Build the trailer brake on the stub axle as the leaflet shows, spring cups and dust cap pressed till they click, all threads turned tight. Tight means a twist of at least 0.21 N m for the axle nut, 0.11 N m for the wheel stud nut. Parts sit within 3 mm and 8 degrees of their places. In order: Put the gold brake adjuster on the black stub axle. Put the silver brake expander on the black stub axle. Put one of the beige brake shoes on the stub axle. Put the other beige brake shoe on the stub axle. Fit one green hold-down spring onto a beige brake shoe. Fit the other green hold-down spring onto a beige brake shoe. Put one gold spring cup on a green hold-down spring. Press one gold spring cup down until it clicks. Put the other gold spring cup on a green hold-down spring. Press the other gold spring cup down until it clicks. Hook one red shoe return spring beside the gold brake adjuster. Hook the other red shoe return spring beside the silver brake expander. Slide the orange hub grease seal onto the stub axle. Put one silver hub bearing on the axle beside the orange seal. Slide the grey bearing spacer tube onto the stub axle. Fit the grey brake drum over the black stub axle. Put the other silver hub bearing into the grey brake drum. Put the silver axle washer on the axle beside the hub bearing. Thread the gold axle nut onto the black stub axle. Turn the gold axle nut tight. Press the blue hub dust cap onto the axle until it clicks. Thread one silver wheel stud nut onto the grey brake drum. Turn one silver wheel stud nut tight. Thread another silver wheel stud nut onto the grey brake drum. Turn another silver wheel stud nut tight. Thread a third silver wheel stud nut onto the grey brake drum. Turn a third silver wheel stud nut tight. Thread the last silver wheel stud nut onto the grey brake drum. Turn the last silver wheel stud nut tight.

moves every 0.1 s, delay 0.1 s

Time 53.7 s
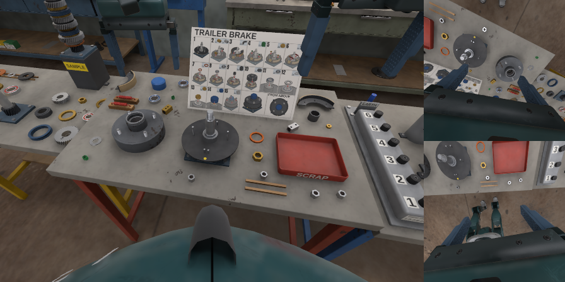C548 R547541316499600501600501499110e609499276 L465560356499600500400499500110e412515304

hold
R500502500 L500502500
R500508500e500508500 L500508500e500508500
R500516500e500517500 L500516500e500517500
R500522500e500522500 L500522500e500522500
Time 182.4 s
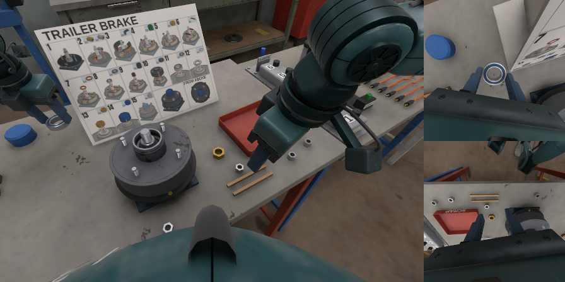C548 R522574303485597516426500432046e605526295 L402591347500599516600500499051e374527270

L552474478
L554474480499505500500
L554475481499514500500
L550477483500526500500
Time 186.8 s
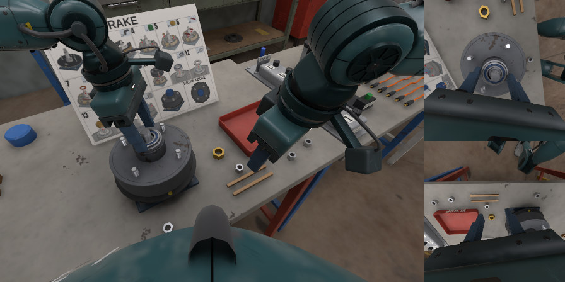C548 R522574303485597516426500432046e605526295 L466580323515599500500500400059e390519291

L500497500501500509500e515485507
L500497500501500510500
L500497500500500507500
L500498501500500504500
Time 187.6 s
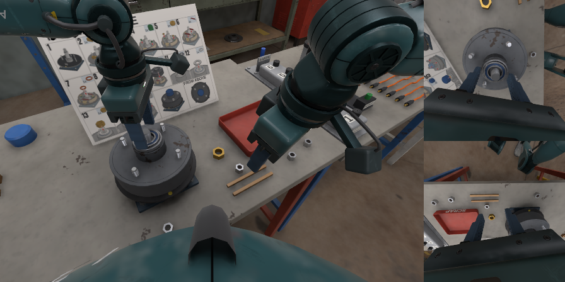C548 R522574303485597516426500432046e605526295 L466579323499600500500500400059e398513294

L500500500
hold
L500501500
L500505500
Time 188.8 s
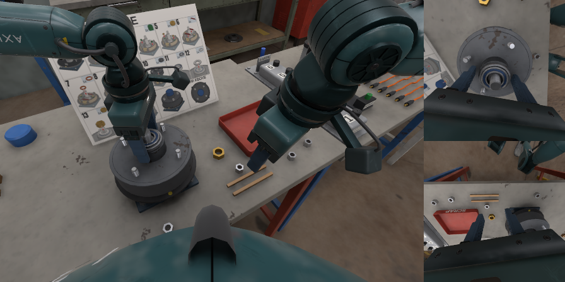C548 R522574303485597516426500432046e605526295 L466586323500600500499500400078e397517295

L500500500500500500472
hold
hold
hold
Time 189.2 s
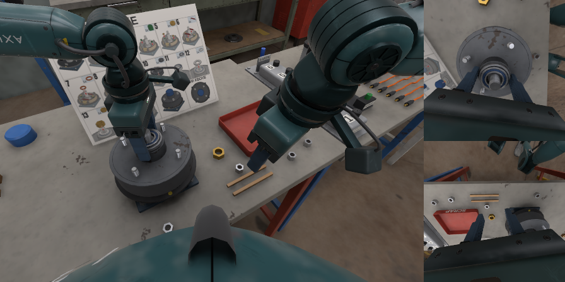C548 R522574303485597516426500432046e605526295 L466586323500600500499500400066e397517296

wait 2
L500500501500498500500
L500500500500492500500
L500500500500485500500
L500500500500482500500
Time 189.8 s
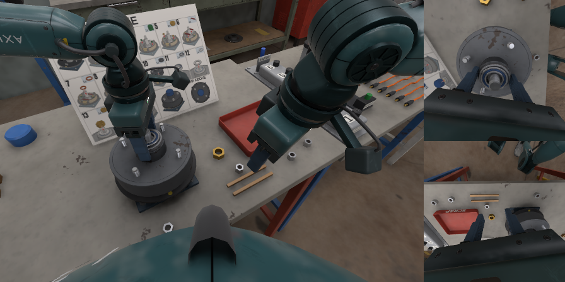C548 R522574303485597516426500432046e605526295 L466586323500600500504500400066e397517296

L500500500500482500500
L500500500500489500500
L500500500500498500500
L500500500500507500500
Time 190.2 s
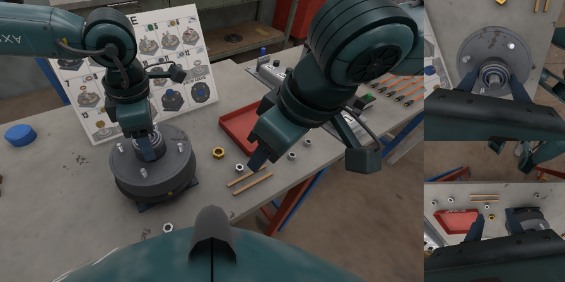C548 R522574303485597516426500432046e605526295 L466586323500600500527500404066e397516295

L500500500500515500500
L500500501500519500500
L500500501500518500500
L500500502500511500500
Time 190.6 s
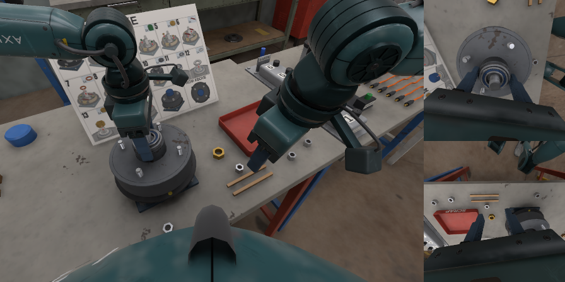C548 R522574303485597516426500432046e605526295 L466586323500600500510500400066e397517296

hold
hold
L500500500
hold
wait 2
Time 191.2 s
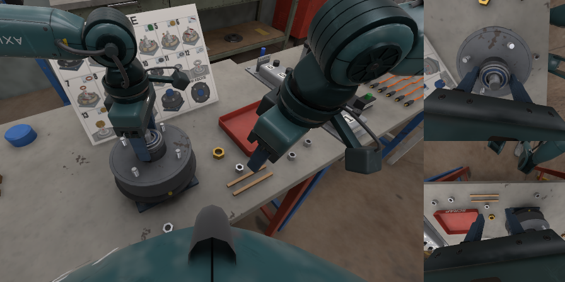C548 R522574303485597516426500432046e605526295 L466586323500600500500500400066e397518296

L500500501500500500513
hold
hold
hold
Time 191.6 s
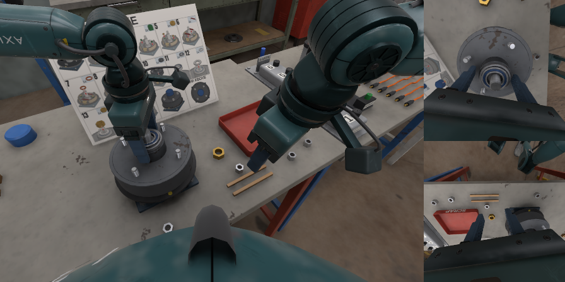C548 R522574303485597516426500432046e605526295 L466586323500600500500500400079e397518296

hold
L500496500
L500490500
L498483499
L495479497500498500500
L486482490500493501500
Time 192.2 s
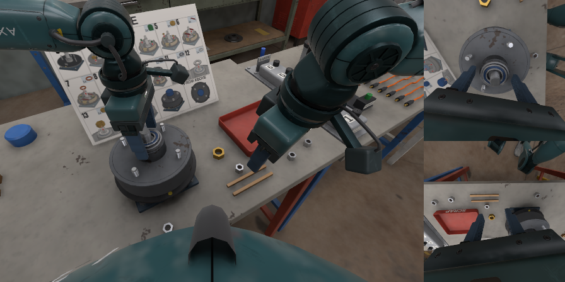C548 R522574303485597516426500432046e605526295 L466582323500600500500500400079e397516295

L476490482500488501500
L465499474500481502500
L457507467499474502500
L453513464498468502500e463513456
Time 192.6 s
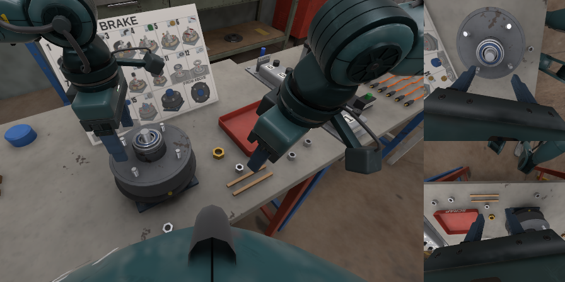C548 R522574303485597516426500432046e605526295 L455577315499600500519501402079e387515286

L452516463498464503500
L452518463498460503500
L452519463497458503500
L452519463497457503500
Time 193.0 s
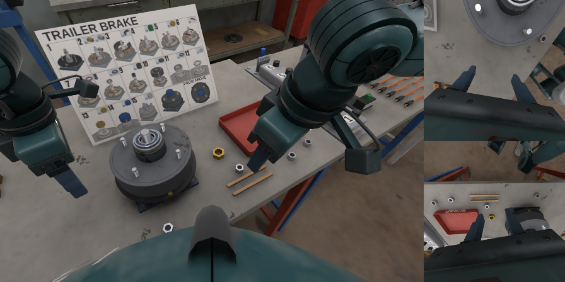C548 R522574303485597516426500432046e605526295 L434584299497600497567500425079e371525264

L453519462497456502500
L453519462496457502500
L454519464496459501500
L455520464496462500500e516523424
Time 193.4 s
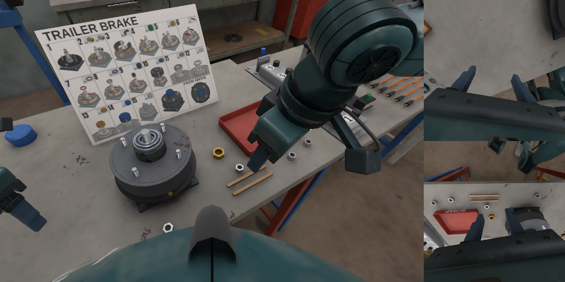C548 R522574303485597516426500432046e605526295 L414592283499600490598499482079e365545232

L455520465497465500500e521500431
L458518468497471501500e521491443
L464515473498478501500e521498458
L472514479499485501500
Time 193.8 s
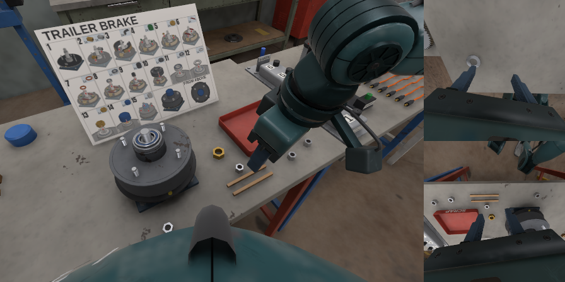C548 R522574303485597516426500432046e605526295 L395600267506599487594499534079e373549202

L478513484499490500500
L487511491499495500500
L494509496
hold
